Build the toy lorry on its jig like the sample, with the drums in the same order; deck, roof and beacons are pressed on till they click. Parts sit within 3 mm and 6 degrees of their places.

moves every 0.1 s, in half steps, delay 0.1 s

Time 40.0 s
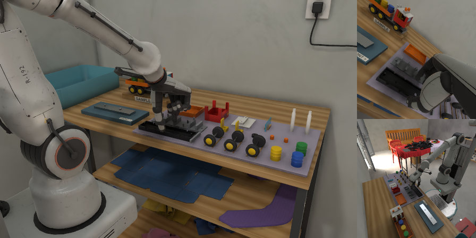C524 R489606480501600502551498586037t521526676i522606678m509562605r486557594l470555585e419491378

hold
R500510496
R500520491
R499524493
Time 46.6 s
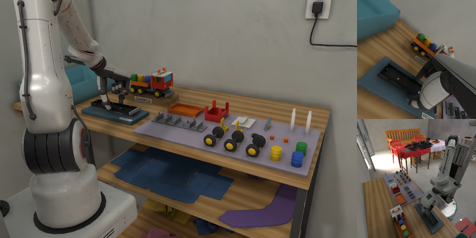C524 R432607531501600500551500586031t521530677i521601678m509564589r486561580l469559572e428491411

R505476496t500499500i500503500m500499508r500497509l500498505
R520472483t500495500i500507500m500499508r500499507l501497509
R541474470t500490500i500511500m500500509r500499504
R561480453t500485500i500515500m500500508r500500503l500501504
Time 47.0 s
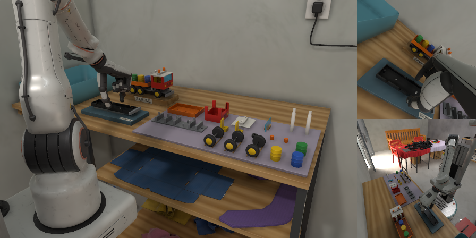C524 R433603530501600500551500586036t521527677i521606678m509562596r486558587l469557578e429490407

R575488443i500511500m500500506l501500503
R583492437m500500503r500500503
R584496438r500500503l501499502
R585496436r500500503
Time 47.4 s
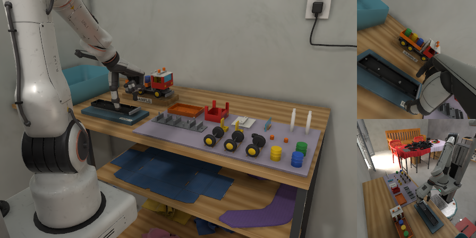C524 R448600519501600500551500586058t521512677i521620678m509562604r486558590l470556583e431489395

R584496436r500499502l500500501
R586494435r500499502
R585496436
R585496436
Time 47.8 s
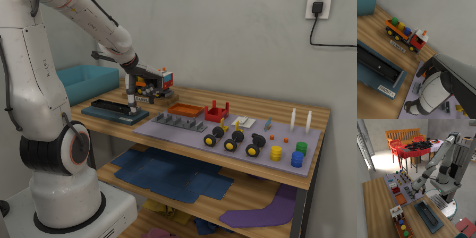C524 R467599505500600501551499586059t521512677i521621678m509562605r486558593l469556584e428489385

R585496436
R585496436
R583496437
R584496436
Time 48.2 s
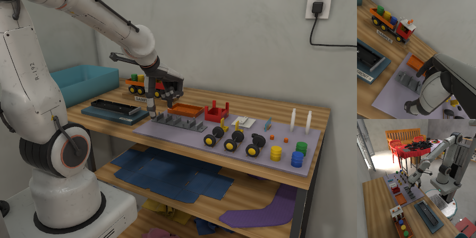C524 R485598492500600501551499586059t521512677i521621678m509562605r486557594l469556585e424490381

R585496436
R585498436
R586498435
R583498437
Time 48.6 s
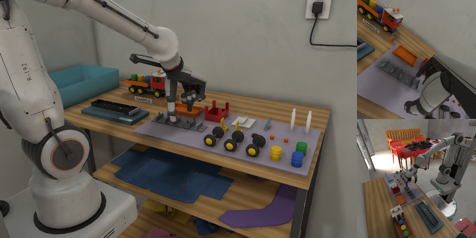C524 R503597479500600501551499586059t521512677i521621678m509562605r486557594l469556585e421490384

R583500437
R578504442
R565512450
R541520470
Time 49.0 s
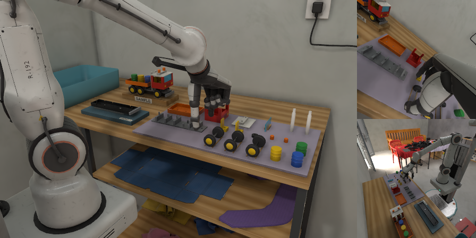C524 R521597466500600501551499586059t521512677i521621678m509562605r486557594l469556585e426489389

R519522485
R507514495
hold
hold
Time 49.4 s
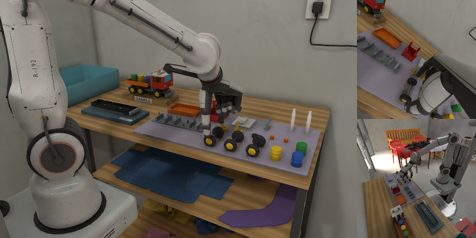C524 R527601461500600501551499586059t521512677i521621678m509562605r486557594l469556585e431489392

hold
R498500499
R498502499
R497508501
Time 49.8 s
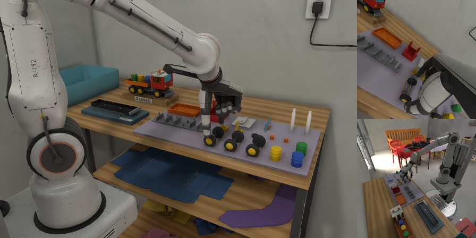C524 R527601461500600500551500586059t521512677i521621678m509562605r486557594l469556585e431489392

R497518501
R497528501
R497530501
R500526500
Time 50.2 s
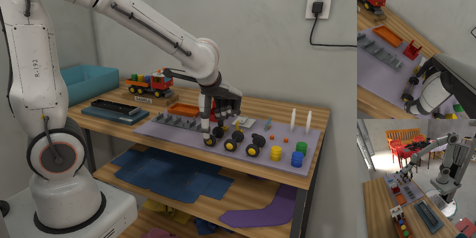C524 R526605461500600500551500586059t521512677i521621678m509562605r486557594l469556585e432489393

R500518500t500503500i500498500
R501510498t500505500i500496500
R498504499i500496500
Rt500504500i500496500
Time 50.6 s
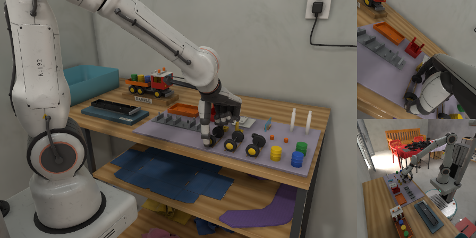C524 R526610461500600500551500586055t521514677i521619678m509562605r486557594l469556585e435489394

R500500500t500504500i500495500
Rt500504500i500495500
Rt500502500i500498500
Rt501506500i501495500m500500498r500500498l501500498
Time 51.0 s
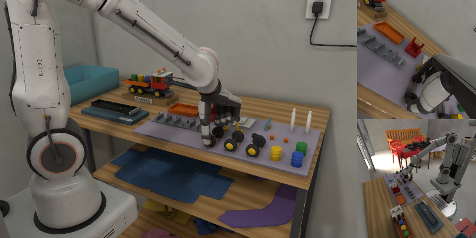C524 R526610461500600500551499586051t521517677i521615678m509562605r486557594l469556585e435489394

Rt501509499i501491499m500499495r500500496l501501496
Rt500510499r500500496
Rt500511499i501489499m500500495r500500496l501501496
R497500501m500500496r500500496l501501497
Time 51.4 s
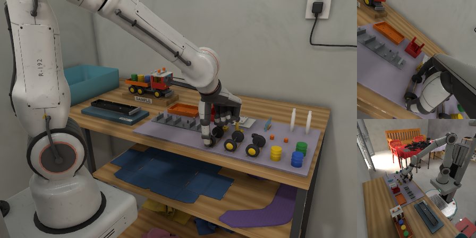C524 R526610461500600500551500586049t521518677i522614678m509561600r486557590l470557581e435489394

Rm500500496r500500496l500501497
Rm500500496r500501496l500500497
Rm500500496r500501496l500501497
Rm500500496r500501496l500501497
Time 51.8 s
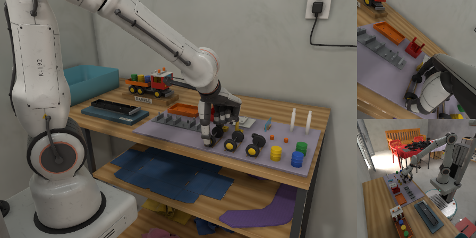C524 R526610462500600500551500586049t521518676i522614678m509562595r486558585l470558577e435489394

Rm500500496r499501496l500501497
R498492499
R498480499t501511499m500502498r499502498l500501498
R495464502
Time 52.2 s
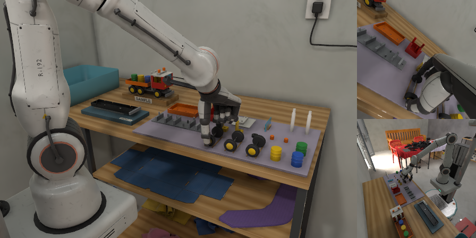C524 R526609461500600500551500586049t521518676i522614678m509562591r486559581l469559573e435489394

R491450504500502500500
R470446514500506500500
R442454528500510500500
R424470537500512500500
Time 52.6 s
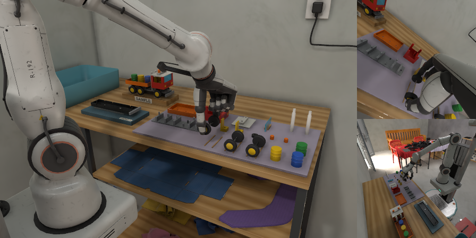C524 R521599464500600501554499584050t521518676i522614678m509564590r486560580l469560572e427489390

R418482540502512501500
R418492540501512503500
R409496545
R405498547
